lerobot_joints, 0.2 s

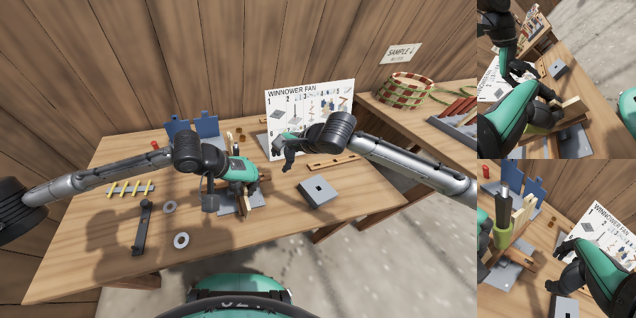R joints 56 57 -59 126 44 -72 51, 468 -128 170, -1 6 -100, 97 23 1, 52, tips 15 13 124, 23 80 126, 7 80 126, -10 41 65, -22 39 59. L joints 61 45 -70 128 62 -61 5, 359 -12 159, 3 -3 -100, -31 95 -4, 3, tips 16 -35 124, 24 -52 126, 6 -53 125, -10 -43 56, -21 -42 51. Torso joints 250. Base. Head 1 42. Camera 134 1 560, 66 1 -75, 2 -100 0
{"right_j1.pos": 56.2, "right_j2.pos": 56.8, "right_j3.pos": -58.6, "right_j4.pos": 125.8, "right_j5.pos": 44.4, "right_j6.pos": -71.6, "right_j7.pos": 51.3, "right_grip.pos": 55, "right_thumb_x.pos": 14.9, "right_thumb_y.pos": 12.7, "right_thumb_z.pos": 124.5, "right_index_x.pos": 23.5, "right_index_y.pos": 79.7, "right_index_z.pos": 125.6, "right_middle_x.pos": 6.5, "right_middle_y.pos": 80.4, "right_middle_z.pos": 125.6, "right_ring_x.pos": -9.7, "right_ring_y.pos": 40.6, "right_ring_z.pos": 65.4, "right_little_x.pos": -21.5, "right_little_y.pos": 39.4, "right_little_z.pos": 59.2, "left_j1.pos": 60.8, "left_j2.pos": 44.9, "left_j3.pos": -69.5, "left_j4.pos": 128.2, "left_j5.pos": 61.8, "left_j6.pos": -61.1, "left_j7.pos": 5.2, "left_grip.pos": 3, "left_thumb_x.pos": 15.6, "left_thumb_y.pos": -34.7, "left_thumb_z.pos": 123.8, "left_index_x.pos": 24.3, "left_index_y.pos": -52.5, "left_index_z.pos": 125.8, "left_middle_x.pos": 6.4, "left_middle_y.pos": -53.4, "left_middle_z.pos": 124.6, "left_ring_x.pos": -9.8, "left_ring_y.pos": -43.0, "left_ring_z.pos": 56.1, "left_little_x.pos": -21.5, "left_little_y.pos": -41.9, "left_little_z.pos": 51.3, "t1.pos": 250.1, "forward.pos": 0.0, "left.pos": 0.0, "turn_left.pos": 0.0, "pan.pos": 0.9, "tilt.pos": 42.2}

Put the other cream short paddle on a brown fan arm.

{"right_j1.pos": 56.3, "right_j2.pos": 56.8, "right_j3.pos": -58.6, "right_j4.pos": 125.8, "right_j5.pos": 44.4, "right_j6.pos": -71.7, "right_j7.pos": 51.4, "right_grip.pos": 55, "right_thumb_x.pos": 15.0, "right_thumb_y.pos": 13.1, "right_thumb_z.pos": 124.5, "right_index_x.pos": 23.4, "right_index_y.pos": 79.9, "right_index_z.pos": 125.6, "right_middle_x.pos": 6.5, "right_middle_y.pos": 79.6, "right_middle_z.pos": 125.6, "right_ring_x.pos": -9.7, "right_ring_y.pos": 40.6, "right_ring_z.pos": 65.0, "right_little_x.pos": -21.3, "right_little_y.pos": 39.4, "right_little_z.pos": 59.0, "left_j1.pos": 61.4, "left_j2.pos": 44.6, "left_j3.pos": -68.1, "left_j4.pos": 125.5, "left_j5.pos": 67.6, "left_j6.pos": -61.3, "left_j7.pos": 3.2, "left_grip.pos": 0, "left_thumb_x.pos": 23.0, "left_thumb_y.pos": -79.5, "left_thumb_z.pos": 96.8, "left_index_x.pos": 17.9, "left_index_y.pos": -29.6, "left_index_z.pos": 113.7, "left_middle_x.pos": 3.8, "left_middle_y.pos": -30.4, "left_middle_z.pos": 109.5, "left_ring_x.pos": -10.2, "left_ring_y.pos": -43.0, "left_ring_z.pos": 56.0, "left_little_x.pos": -21.5, "left_little_y.pos": -41.6, "left_little_z.pos": 50.7, "t1.pos": 250.1, "forward.pos": 0.0, "left.pos": 0.1, "turn_left.pos": 0.0, "pan.pos": 0.9, "tilt.pos": 42.2}
